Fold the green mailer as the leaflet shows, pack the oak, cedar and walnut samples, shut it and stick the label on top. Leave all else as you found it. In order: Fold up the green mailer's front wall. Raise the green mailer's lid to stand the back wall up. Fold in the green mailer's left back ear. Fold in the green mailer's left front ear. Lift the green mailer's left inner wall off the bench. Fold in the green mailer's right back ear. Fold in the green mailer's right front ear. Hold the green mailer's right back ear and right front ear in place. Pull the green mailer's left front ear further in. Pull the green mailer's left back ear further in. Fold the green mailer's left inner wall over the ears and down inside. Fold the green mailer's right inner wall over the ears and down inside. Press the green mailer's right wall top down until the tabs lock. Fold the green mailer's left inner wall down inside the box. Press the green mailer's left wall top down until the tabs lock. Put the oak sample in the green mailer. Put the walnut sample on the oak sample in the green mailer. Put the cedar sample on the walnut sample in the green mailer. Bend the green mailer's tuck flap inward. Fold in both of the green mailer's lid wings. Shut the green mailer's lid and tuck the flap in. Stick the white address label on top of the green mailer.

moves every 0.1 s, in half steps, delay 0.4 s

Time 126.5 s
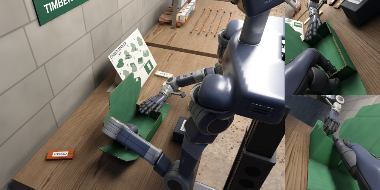C539 R514726485465580450444440443028t553605575i526642600m504654602r483645597l460622585e611669515 L488713428500600500456500410006t515468625i521448626m504446625r487447623l472447609e532686367

hold
Rt505497502
hold
hold
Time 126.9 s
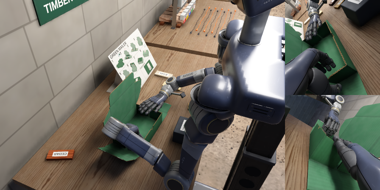C539 R514726485465580450444440443028t554604574i526642600m504654602r483645597l460622585e611669515 L488713428500600500456500410043t515483624i521425626m504426625r487426622l471423610e532686367

Rt502498502
Rt502498502 L502494500
L502470500
L500444498
L497434493502498500500
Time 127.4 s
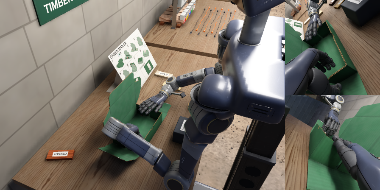C539 R514726485466580450444440443028t555604574i526642599m504654602r483645597l460622585e611669515 L488713428500600500456500410043t515482624i521424625m504424625r488423622l473421610e532686367

L492434487504496499500
L479436468513492494500
L467442450522488489500
L459446439528484488500
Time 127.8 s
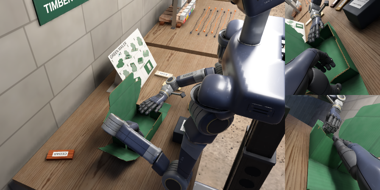C539 R514726485466580450444440443028t554604574i526642599m504654602r483645597l460622585e611669515 L488707428500600500456500410043t515482624i521424625m504424625r488423622l473421610e530685366

L454452432530482488500
Rt502498502 L452468428532484491500e494492471
L453490426532486491500e498492459
Rt504497502 L453514424532488491500e503492456
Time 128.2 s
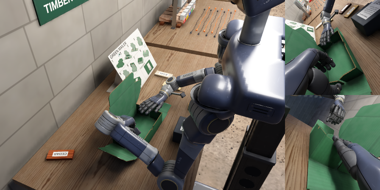C539 R514726485466580450444440443028t554604574i526642599m504654602r483645597l460622585e611669515 L484693422503599510462511408043t515482624i521424625m504424625r488423622l473421610e525684365

L452532420534488491500e502492464
L450540419534488491500e493488465
L455540424531490493500e485484463
L473526453519494497500
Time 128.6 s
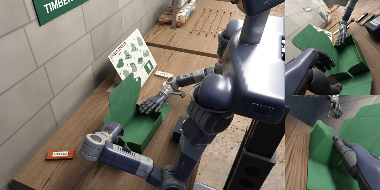C539 R514726485466580450444440443028t554604574i526642599m504654602r483645597l460622585e611669515 L475685410508595531473532409043t515482624i521424625m504424625r488423622l473421610e525682359

L492508485
Rt503497502
hold
hold
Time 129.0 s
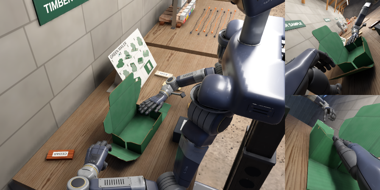C539 R514726485466580450444440443028t554604574i526642599m504654602r483645597l460622585e611669515 L463693392510581558485558420043t515482624i521424625m504424625r488423622l473421610e523680350

Rt505497503
Rt498500503
Rt503498503 L502500502
Rt498499502
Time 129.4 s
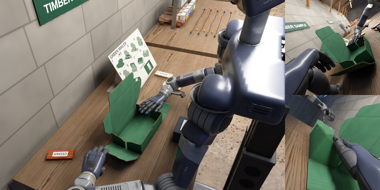C539 R514726485466580450444440443029t553604574i526642599m504654602r483645597l460622585e611669515 L462694390510580560486560422043t515482624i521424625m504424625r488423622l473421610e523679350

Rt497500502i500502497
hold
Rt499499502
R500512502502500498500
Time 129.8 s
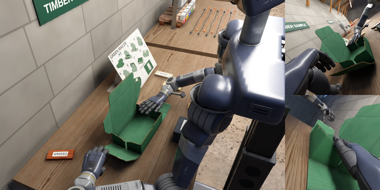C539 R514726485466580450444440443028t553605575i526642599m504654602r483645597l460622585e611669515 L462694390510580559486560421043t515482624i521424625m504424625r488423622l473421610e523679350

R497510504504500501500l499496505
R497508504506502503500t498499502
R497508504505502505500t497500502
R497508504l500496505
Rl500498502
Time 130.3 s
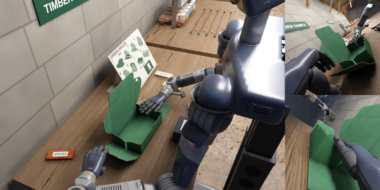C539 R514726485465579450445440443027t551605574i526641600m504654602r483645597l459622585e611669515 L462694390510580559486560421043t515482624i521424625m504424625r488423622l473421610e523679350

R500510502502500498500t499499502l501498502
hold
Rl500499501
hold
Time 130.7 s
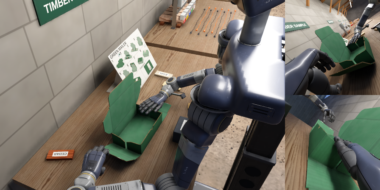C539 R513725485462579452447439442027t550606574i526641600m504654602r483645597l459621588e612670514 L462694390510580559486560421043t515482624i521424625m504424625r488423622l473421610e523679350

R500510502502500498500l499500500
R497508504504500501500
R497508504506502503500l499500499
R497508504506502503500
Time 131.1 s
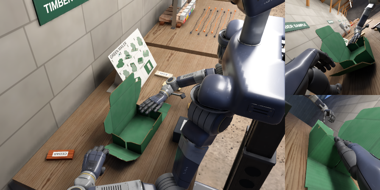C539 R513725486461579452448438441027t549606575i526641600m504654602r483645597l461621588e612670514 L462694390510580559486560421043t515482624i521424625m504424625r488423622l473421610e523679350

R498508502504500503500l500500499
Rl500501498
Rl500502497
hold
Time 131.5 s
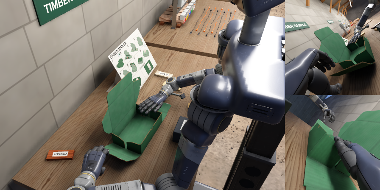C539 R513725486459579454449438441027t550606574i526641600m504654602r483645597l460621588e612670513 L462694390510580559486560421043t515482624i521424625m504424625r488423622l473421610e523679350

Rl500502496
R500508502504500501500l501502496
R497506504506500503500t498499503l501502496
R497506504506502503500l501502495
Rl500502495
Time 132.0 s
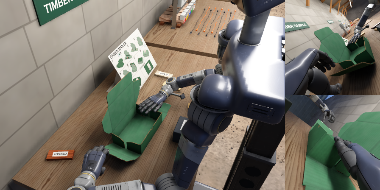C539 R512725486458578454450438440027t550606574i526641600m504654602r483645597l460621588e612670513 L462694390510580559486560421043t515482624i521424625m504424625r488423622l473421610e523679350

R500506500504500501500t499499503l499501497
Rl499502497
Rt500498503l499502498
Rt501498503l499501499 L502498502t500496500i500502500m500502500r500503500l500501500
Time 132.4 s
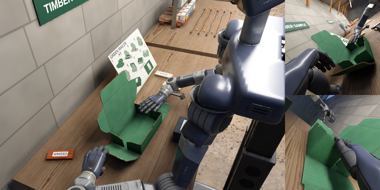C539 R512725487456578455451438440026t549606574i526641600m504654602r483645597l461623585e612671512 L462694390510580559486560421043t515482624i521424625m504424625r488423622l473421610e523679350

Rt502497503l500498503 L509492532489502506500i500501500m500501500r500504500l500504500
Rt503497503 L518484569477504515500t501492499i500503500m500502500
Rt503497503l500498504 L524480591471508520500t501500500i501500500m499500500
Rt502498502l500498504 L526482597468508521500t500496500i500503500m500502500
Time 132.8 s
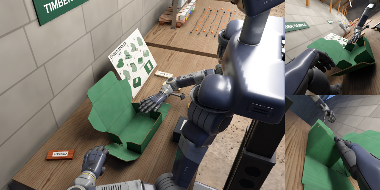C539 R512725486456578455451438439026t549606574i526641600m504654602r483645597l460625581e612671512 L462694390510580559486560421043t515482624i521424625m504424625r488423622l473421610e523679350

Rt501498502l500498503 L524490595470508524500t500502500i500501500
Rl501496505 L522502592472510524500t500498500i500502500m500501500
Rt501499501l500495506 L517514586472510524500t500502500m500501500e484496512
Rl499494507 L514524577474512524500e480494509
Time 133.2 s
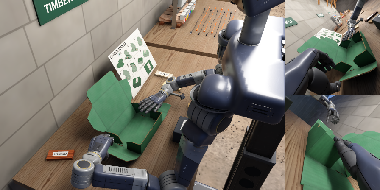C539 R512725487456578455451437439027t550605575i526641600m504654602r483645597l460625582e612671512 L465691405503590544477543413036t516477624i521426625m504426625r488427622l472425610e525681353

Rl498496504 L513530573476512523500
Rt502500500l498493506 L513530571478512523500
Rt501500500l497497502 L509520546485508516500
Rl497497502 L503506517
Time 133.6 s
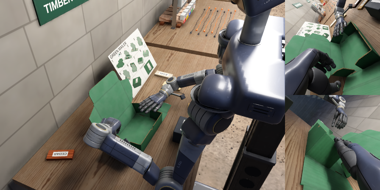C539 R512724486455578456452437439027t549605575i526641600m504654602r483645597l462624584e612671512 L469693424488597523465518408034t515477624i521428625m504427625r488427622l472425610e522681357

Rl496497501 L500500500500500502500
Rl496497501
Rt502499500l496497501
Rl496497500 L500500500
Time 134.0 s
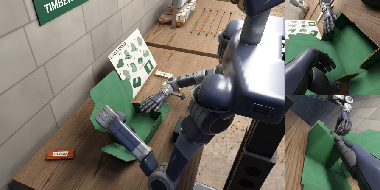C539 R512724486454577456453437438027t549606575i526641600m504654602r483645597l462623586e612671512 L470698435477597511457500410035t515478624i521428625m504428625r488427622l472425610e518680360

hold
Rt502499501l498496501
Rt502499501l499501498 L502504498t500496500i500504500m500505500r500506500l500504500
Rt501499502l500500501 L502514498
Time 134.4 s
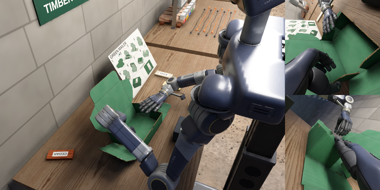C539 R512724486454577456453437438027t549606575i526642600m504654602r483645597l461623586e612671512 L470698435476596511457500410035t515478624i521428625m504428625r488427622l472425610e518680361

Rt500499502 L502522498i500504500m500505500r500506500l500504500
Rl501498502 L500524498t500497500i500504500m500505500r500506500l500505500
Rl502498503 L500524498t500497500i500504500m500505500r500506500l500505500
Rt500499502 L500524498i500505500m500505500r500506500l500505500
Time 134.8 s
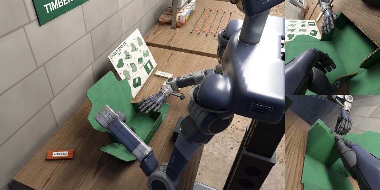C539 R512725487456578456451438439026t549606573i526642600m504654602r483645597l457622583e612671512 L470699435476596511457500410031t515476624i521430625m504430625r488430622l472427610e518680361

Rt500499503l502498503 L500524498t500497500i500505500m500505500r500506500l500506500
L502524500t499497500i500505500m500505500r500506500l500506500
Rt500498503l501498503 L502518500t499496500i500505500m500505500r500506500l500506500
Rt500498502l501498503 Lt500496500i500505500m500505500r500506499l500506500
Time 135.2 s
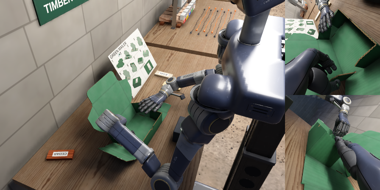C539 R512725487456578456451438439026t549606573i526642599m504654602r483645597l459623583e612671512 L470704435476596511457500410022t516472624i521435625m504437625r488438622l472433610e521681361

Rt501498502 Lt500496500i500505500m500505500r500505499l500506500
Rl500499502 Lt500496500i500505500m500505500l501506499
Lt500501500i500505500m500505500r500501500
Rl500498503 Lt500497499i500501499m500500499l500504500
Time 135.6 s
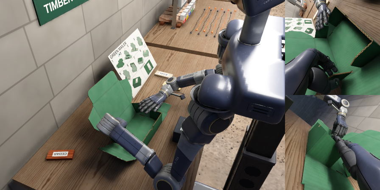C539 R512725486456578456451438439026t549606574i526642599m504654602r483645597l460623584e612671512 L470709435476596511457500410012t515469624i521441625m504443625r488445622l472440610e523682361

Rl500496504 L505502497t501492498i499503498m500500499r500502499
L511506496t501486496i499504498m500501499r500503499
Rl499496504 L515508494t502486496i499505498m500502499
L517510495m500504498r501504498
